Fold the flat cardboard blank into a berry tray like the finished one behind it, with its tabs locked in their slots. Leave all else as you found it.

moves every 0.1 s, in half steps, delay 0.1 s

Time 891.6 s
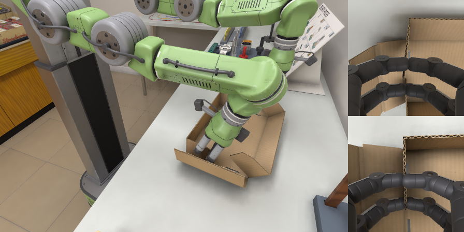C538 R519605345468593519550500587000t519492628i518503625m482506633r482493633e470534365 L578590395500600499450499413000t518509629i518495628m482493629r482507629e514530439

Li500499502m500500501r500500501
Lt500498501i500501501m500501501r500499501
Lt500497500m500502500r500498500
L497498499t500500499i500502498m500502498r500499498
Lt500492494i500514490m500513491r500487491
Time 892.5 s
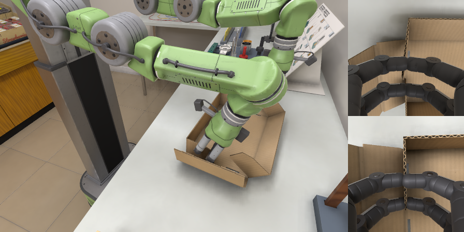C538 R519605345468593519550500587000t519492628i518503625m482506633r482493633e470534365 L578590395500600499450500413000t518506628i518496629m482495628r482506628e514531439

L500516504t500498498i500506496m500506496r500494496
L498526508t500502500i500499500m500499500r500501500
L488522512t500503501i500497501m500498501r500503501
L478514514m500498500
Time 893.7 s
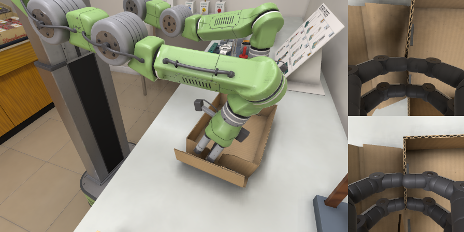C538 R519605345468593519550500587000t519492628i518504625m482506633r482493633e470534365 L565600403501600499450499413000t518506627i518496627m482495628r482506627e501545447

L488522503m500524482
L493520500r500477482
L494522494t501484490i500524482m500524481r500476482
L494524494
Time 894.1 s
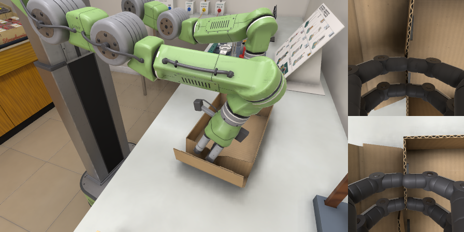C538 R519605345468593519550500587000t519492628i518504625m482506633r482493633e470534365 L562603404501600499451499413000t518506627i518495628m482495629r482505628e498548449

L495524496
Lt500485490
hold
hold
R494520501t500509496i500487495m500484488r500517488 L498526504502500499500
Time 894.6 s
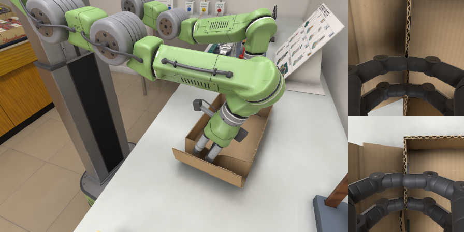C538 R519605346468593519550500587000t519492628i518504625m482506633r482493633e470534365 L562604403501600498450499413000t519505628i518495628m482495628r482505628e499548448

R494518501t500502499i500496499m500496498r500504498 L498528504499500494500
R494510501496500493500t500499500i500500501m500501500r500499500 L496530505496500493500
R492498502493500488500t500498500i500501501 L496530505496502493500m500524482
R489470505487500480500t500498500i500502501m500502500r500498500
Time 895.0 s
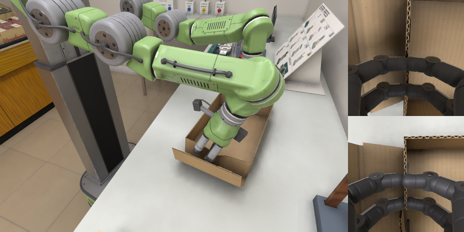C538 R519605346469593518550500587000t519492628i518504625m482507633r482492633e469535365 L562604403506600496450499413000t519505628i518495628m482495628r482505628e496550449

R488440503484502470500t500498500i500503500m500502499r500498499 L494532506501500497500
R488418488479502454500t500493501i500508502m500508498r500491499
R483414473482502443500t500487502i500515503m500515498r500486498
R460432461503502456500t500486502i500517504m500515499r500486499 L494532506502500503500
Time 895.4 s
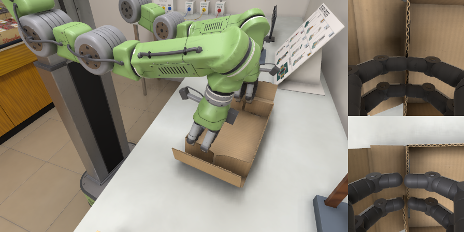C538 R517595345490599508551498586003t519488628i518507626m482510632r482489633e454543372 L562603403509599495450500413000t519505628i518495628m482495628r482505627e495551450

R436460450528500476500t500491501i500513503m500511499r500490499
R425492412535498488500r500495499
R423514381532498487500t500500501m500502499
R435536390528500488500i500502501
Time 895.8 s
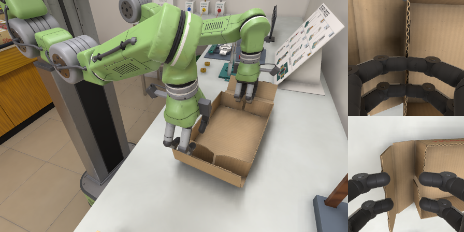C538 R506585334513597518549477584032t519475630i518523630m482525631r482475631e440546367 L562604403508600495450500413000t519505628i518495628m482495628r482505628e495551450

R453552419522500489500
R476570456514500492500
R493580485510500494500
R506578506503500498500
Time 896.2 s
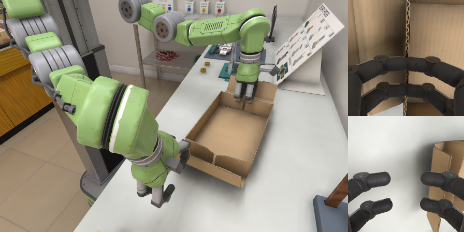C538 R496594316521591535545459579033t519475631i518525631m482525630r482475631e436548354 L562604402508600495450500413000t519505628i518495628m482495628r482505628e495551450

R513562518
R521540534494500501500
R527520549492502502500
R533500557e503508536 Le497512502
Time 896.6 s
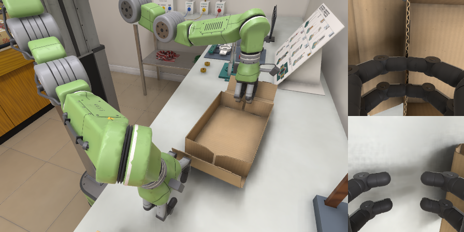C538 R498607319522591536545458579033t519475631i518525631m482525630r482475631e436554356 L562604402508600495450500413000t519505628i518495628m482495628r482505628e495551450

R534486559498500501500
R535476558
R535478558502500499500
R537480560504500500500m500500501
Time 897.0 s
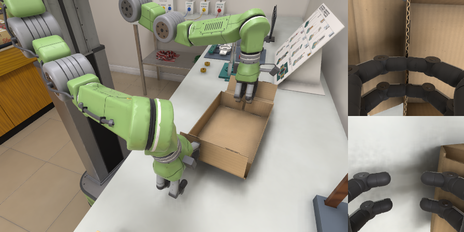C538 R504605330521592534546460580033t519475631i518525631m482525630r482475631e437555363 L562604402508600495450500413000t519505628i518495628m482495628r482505628e495551450

R535482558506500499500
R532482553
R529486551
R525492545498500501500
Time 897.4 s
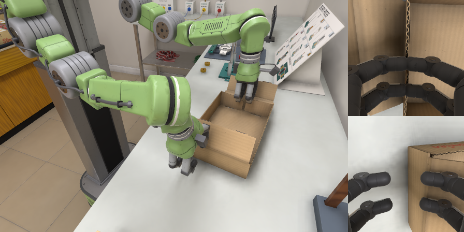C538 R511601342522591536545458578033t519475631i518525631m482524631r482475631e438556367 L562604402508600495450500413000t519505628i518495628m482495628r482505628e495551450

R523502542497500502500i500502501m500502501
R519516531492500502500i500503502m500504502
R513532520487502501500i500504502
R506546510477506493500i500504502m500504502
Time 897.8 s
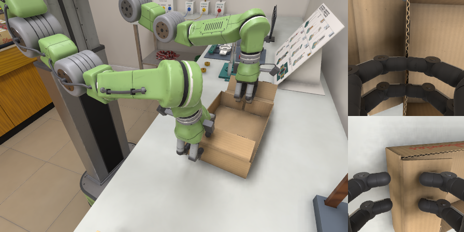C538 R515601349521592534546460579031t519475631i518523629m482523630r482475631e440557370 L562604403508600495450500413000t519505628i518495628m482495628r482505628e495551450

R504554507467510488500m500501500
R501550506459510490500i500502502
R501538502457506498500t500500499i500500502m500499499
R503522501471504502500i500499501
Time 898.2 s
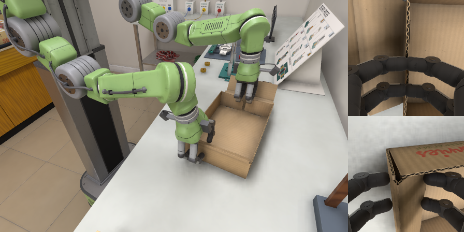C538 R517609351528595513548475584037t519475631i518528631m482526631r482475631e433564378 L562604403508600495450500413000t519505628i518495628m482495628r482505628e495551450

R502510499t499500499i500497500
hold
Ri500496499
Ri500496499
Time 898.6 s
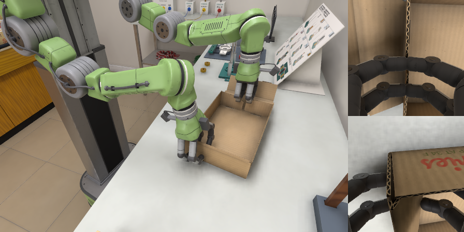C538 R517612350527596500550486585037t518475630i518528632m482525631r482475631e431565382 L562604403508600495450500413000t519505628i518495628m482495628r482505628e495551450

Ri500495499 L494532506
Rt501500501i500495499
Ri500495499
hold
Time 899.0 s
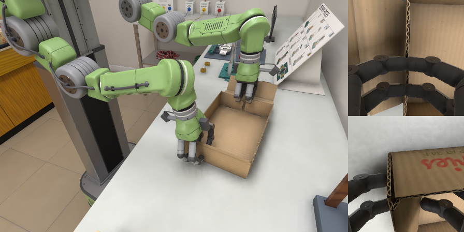C538 R517612350527596500550486585036t518475630i518527632m482525631r482475631e431565382 L562604403508600495450500413000t519505628i518495628m482495628r482505628e495551450

Rt500501500i500497499m500498500r500502500
R500502496495498503500t500504500i500498499m500495500r500505500
R498502492491498505500i500499499
R496502490490500506500t500504500m500495500r500505500
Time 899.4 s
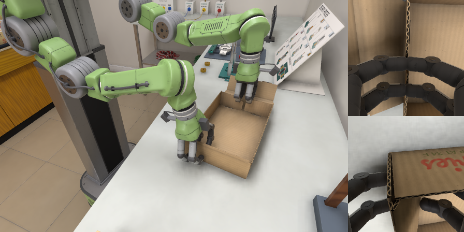C538 R516612350527596499550487586034t519476631i518527632m482524631r482476631e431565382 L562604402508600495450500413000t519505628i518495628m482495628r482505628e495551450

R495502491490500506500m500500499r500505500
R495502491490500506500t500502499m500500499r500505500
R494504490491500505500t500502500r500505500
R498504492495500503500t500503500i500499499r500505500 Lr500476483
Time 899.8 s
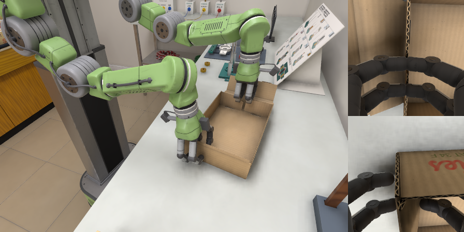C538 R515613348523597492550495586032t519480631i518528631m482525631r482482631e432565382 L562604402508600495450499413000t519505628i518495628m482495628r482506628e495551450

Rm500499499r500505500
R499504498498500501500t500502500i500499499r500505500
Rt500502500r500505500
R499504498i500499500m500499500r500499500
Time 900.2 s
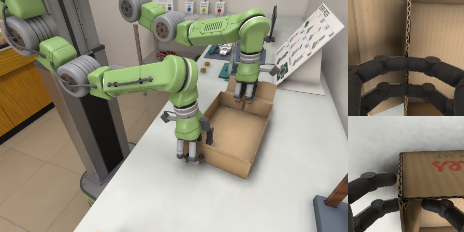C538 R515613347521597490550498586031t519483631i518530631m482527631r482487631e432565383 L562604402508600495450499413000t519505628i518495628m482495628r482506628e495551450

Ri500499500r500499500
Rt500502500
hold
hold
Rt500501500
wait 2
Rt500500498i500492497m500491497r500508496
Rt500507493i500480491m500480490r500518488
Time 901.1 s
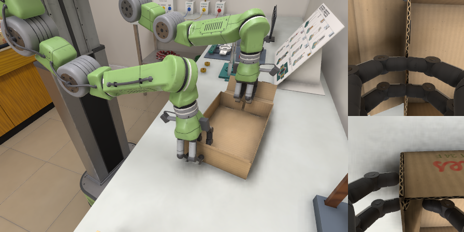C538 R515613347521597490550498586028t519486631i518531631m482528631r482487631e432565383 L562604402508600495450499413000t519505628i518495628m482495628r482506628e495551450

Rt500514490i500471484m500471483r500526481
Rt500513491i500472484m500472482r500525480
Rt500510494i500478488m500477486r500524482
Rt500507497i500484492m500481489r500521486
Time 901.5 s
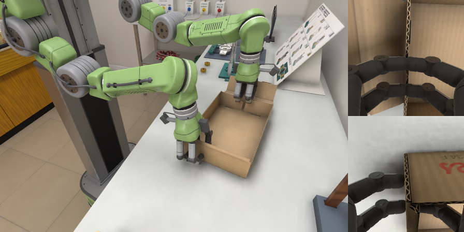C538 R514613346521597489551498586009t519493625i518517626m482517627r482493627e432565382 L562604402508600495450500413000t519505628i518495628m482495628r482505628e495551450

Rr500521486
R504500507t499507496r500521485
Ri500487493
Rr500521484
hold
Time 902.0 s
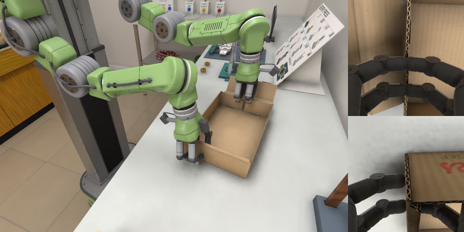C538 R514613346521597489551499586007t518493626i518516627m482516627r482493627e432565382 L562604402508600495450500413000t519505628i518495628m482495628r482505628e495551450

hold
L497504507
L497474502500500504500
L499442475496500512500
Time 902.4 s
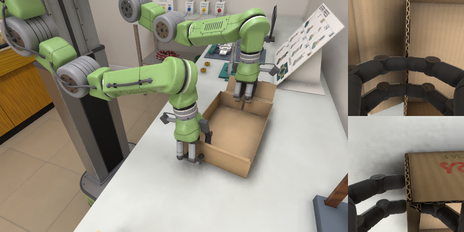C538 R515614347521597490551498586006t518494626i518516627m482516627r482494627e432565383 L561603403507600496450500413000t519505629i518496629m482495629r482505629e495551450

Rm500483490 L498422443492500517500t500484488i500525480m500525480r500476481
L483444410489500516500
L466474390486500508500
L451492373484500500500
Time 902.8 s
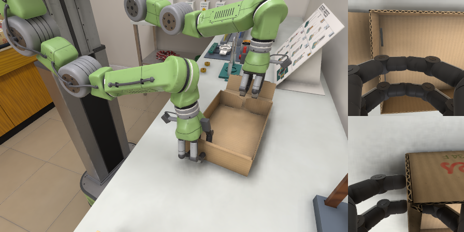C538 R515613347521597490550499586005t518494626i518516627m482516627r482495627e432565383 L560592389497599490450489414000t519505629i518496629m482495629r482505629e501542444

L441498365482498497500
L433502360481498495500
L430504362480498494500t500488491i500520485m500520485r500480485
Ri500488494 L432502373481496493500t500492494i500515490m500515490r500486490
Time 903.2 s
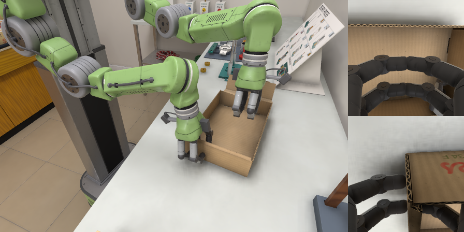C538 R515613347521597490550499587005t518494626i518516627m482516627r482495627e431565383 L548591361499598479451481415000t519505629i518496629m482495629r482505629e498542433

Rt501506495 L437504386482496494500t500496497i500509494m500509494r500492494
L443514403t499500499i500502498m500502498r500498498
L451526420492500498500t499502500i500499500m500499500r500501500
L469530449i500498500r500501500
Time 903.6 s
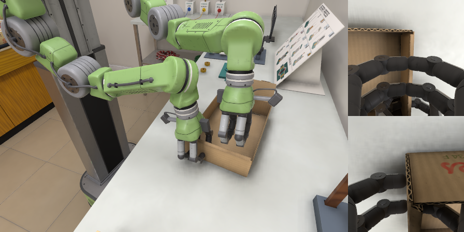C538 R515613347521597490550499587005t519494625i518516627m482516627r482495627e431565383 L536594338502596471452475416000t519507629i518496629m482494629r482506629e493540423

L486530478497500499500t500501500i500499500
R499500503 L497526499t500497498i500504497m500505497r500495497
R499502503 L501524509t500490493i500515489m500515489r500485489
Rr500520484 L503530512t500484488i500522481m500521482r500477481
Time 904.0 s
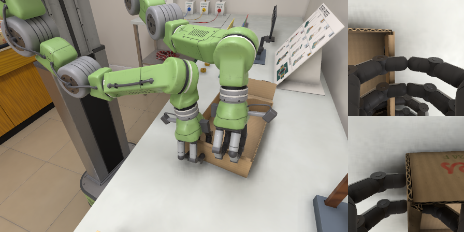C538 R515614347521597490550498586005t519494625i518516627m482516628r482495627e431565383 L533598333502595469451474416000t518508629i518495628m482495627r482507629e492539419

L503538512t500488491i500517486m500516487r500481486
L504546514t501493495i500512491m500510493r500487492
L505552516t501498498i500506496m500504498r500492497
L505552516t500502501i500499500m500498503r500497502
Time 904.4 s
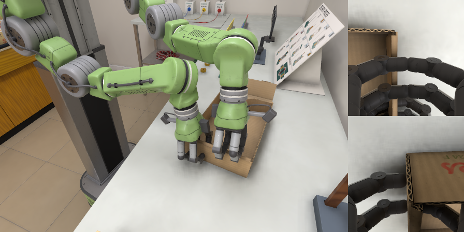C538 R515614347521597489550499586005t519495625i518516627m482516628r482495627e432565383 L534599334502595469452474417000t518506628i518496628m482497624r482509625e492539419

Rt499505496i500487493 Lt500504501i500497501m500494505r500499504
Lt500503501
Rm500482488 Li500498501
Ri500487492 Lt500493496i500509494m500500503r500487494
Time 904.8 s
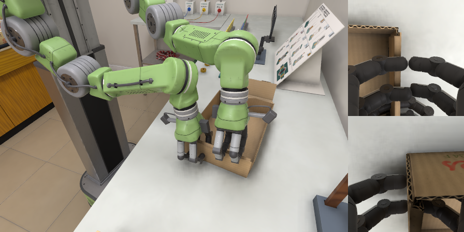C538 R515614347521597489550499586005t518495625i518516627m482516628r482495627e432565382 L534601334502595470452474416000t519510629i518495627m482501619r482512630e493539419

Rt501503497i500488493m500484489r500518486 Lt500486491i500515490m500506502r500478484
Rt501500499i500494496m500489493r500513490 Lt500484489i500517488m500508502r500476481
Rt500498501i500498499m500493496r500510493 Lt500488492i500511494m500502507r500484488
Rt500497502i500501500m500496497r500508494 Lt500492496i500506499m500496511r500490493
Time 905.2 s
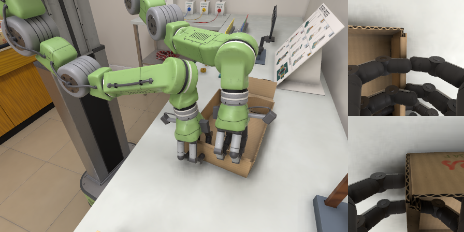C538 R515614347521597489551499586006t519494625i518516627m482516628r482495627e432565383 L535601335502595469451474417000t519509628i518498624m482506614r482506628e492540420

Rt500496503i500503501m500498499r500507496 Lt499496499i500501502m500491513r500495497
Rt500497501i500501499m500498498r500505497 Lt499500501i500495505m500487515r500501500
Rt500497501i500501500m500499499r500504498 Lm500487515r500501500
Rr500503498
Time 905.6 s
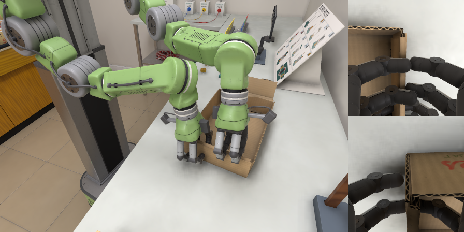C538 R515614347521597489550498586012t519490627i518518627m482517628r482495627e432565383 L535601335503595468451473417000t518510629i518497624m482505615r482507629e492540420

Ri500502500m500500499 Lr500499499
Rt500504500i500496500m500494499r500508498 Lm500488514
R502500499i500496500m500495499 L502502499500500500500i500497504
Lm500489514r500498498
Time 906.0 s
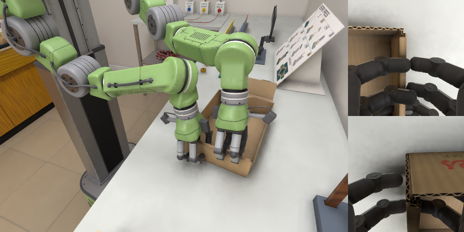C538 R515614347521597490550498586010t519491628i518517627m482516628r482495628e432565383 L535601335502595469451474417000t518510629i518497625m482505616r482508630e492540420

R500502500m500495498 Lt500498500i500498503
Ri500498499 Li500500501r500496496
Lr500495496
Lt500498499i500502500m500494509r500494495
R498502504 L494522506t500492495i500510494m500501505r500485489
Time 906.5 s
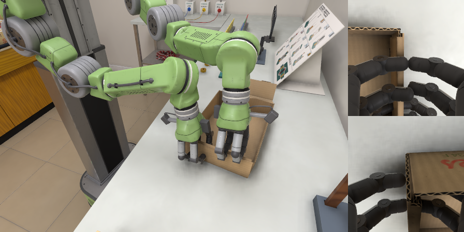C538 R515613346521597490550498586008t519493628i518517628m482517629r482495629e432565383 L535600334502595468451473417000t518509630i518495628m482502620r482510632e493540420

R499498505501500502500 L492542510t500492495i500511494m500502505r500484489
R500498507 L490548511503500501500t500494497i500507497m500499507r500487491
Ri500499499m500496498 Lt500498500i500500501m500492511r500495496
L490546511t500499501i500498502m500491513r500497497
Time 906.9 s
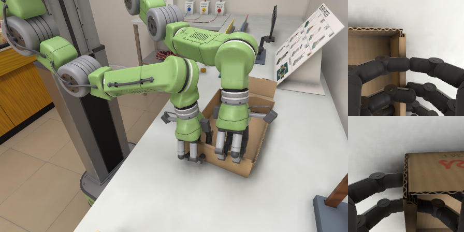C538 R515613347521597490551498586007t519493628i518516628m482516629r482494631e432565382 L535601335504594467451473417000t518509628i518497627m482504618r482507631e492540420

R500502504r500508494
hold
Lt500499501i500497503
Ri500500501r500509494
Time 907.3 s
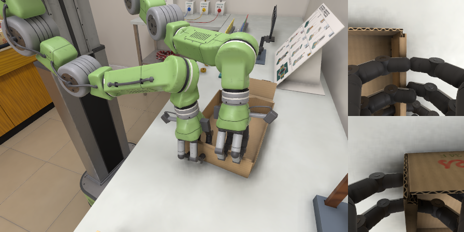C538 R515613347521597490551498586008t519492628i518516627m482516629r482494630e432565382 L536601335503595468451474417000t518509629i518497626m482505618r482509631e493540420

Rm500497499 L489532509
L489504509m500491513r500495496
Ri500499500 L489478509
Ri500499499r500508495 L496456512
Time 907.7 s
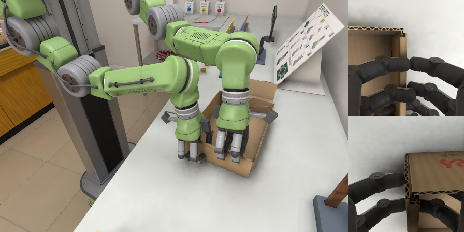C538 R515613347520597490551498586008t519493628i518517628m482516629r482494630e432565382 L535601335502595469451474417000t518510630i518497627m482504620r482509632e492540420

Rm500496498r500507496 L515442533500500500500t500497498i500503498m500496508r500490492
L540448577504500502500t500490493i500513491m500505502r500480484
L560458609508500505500t500486489i500519484m500511497r500473476
L567470621509502506500t501490492i500514489m500506500r500477481
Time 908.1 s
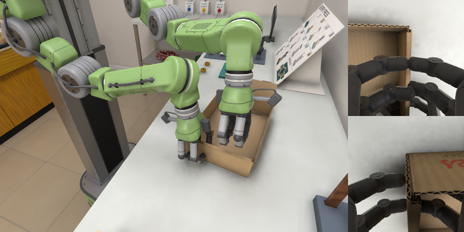C538 R515613347521597490550498586008t519493628i518517628m482516629r482495629e432565383 L538591342502596470451475416000t518508629i518496628m482504621r482510633e493541424

L568478623509502506500t501495496i500509494m500498506r500485487
L564484625510502505500t500500499i500502498m500488514r500496494
L562486628511502507500t500503501i500497501m500484515r500501497
L562486633511502507500t500503501m500485515r500501497
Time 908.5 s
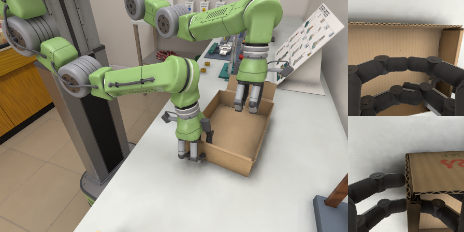C538 R515613347520597490550498586008t519493628i518517628m482516629r482495629e432565383 L551586367498597476451478416000t519507628i518496628m482511616r482503631e499542436

L565490641511502507500t500502501
L565492648511504507500t500494497i500508496m500496509r500488490
L553496625510502505500t500487491i500518487m500506500r500477479
L528498569t500483488i500523481m500511496r500471472
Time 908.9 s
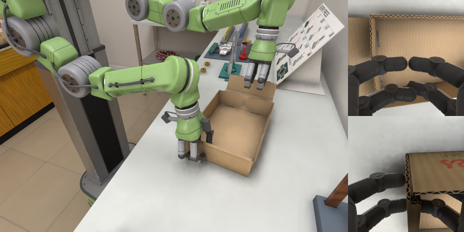C538 R515613347520597490550498586008t519493628i518517628m482516629r482495629e432565383 L564584395493598482451481415000t519509629i518494628m482505620r482509633e505540447

L506500522t500488492i500517487m500507500r500476478
Lt500493496i500512492m500497509r500486487
Lt500497498i500507496m500490513r500494492
Rt500503498i500493497m500491496r500511493 L497498507500500500500t500500499i500503497m500489511r500496493
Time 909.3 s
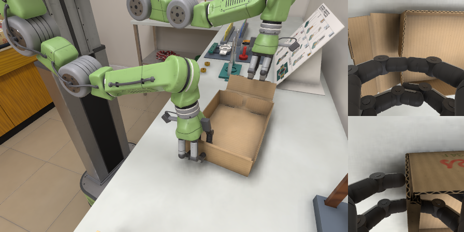C538 R515613347520597490550498586008t519493628i518517628m482516629r482495629e432565383 L568584404492598485451482415000t519506627i518496627m482512614r482502630e507538450

Rt500508495i500486492m500483491r500518487 L498494520498500501500t500509502i500493501m500480514r500506497
Rt500509494i500484491m500481489r500520485 L499494536497500502500t500519503i500479503m500473515r500518499
Rr500521484 L501496551497500502500t500522504i500475504m500469515r500521499
L506500579493500504500t500515503i500481503m500473511
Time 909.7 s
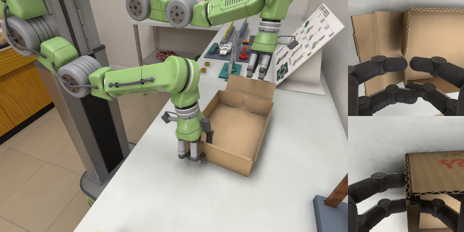C538 R515613347520597490550498586005t519494627i518516628m482516628r482495629e432565383 L568583407491598484451481415009t519515629i518490628m482501621r482511631e507539452

L514506618485500509500t500505501i500491501
L517520635480500513500i500498500
L518534622478500514500t500498499
L515552587481500511500t500498499i500501500m500499500r500501501
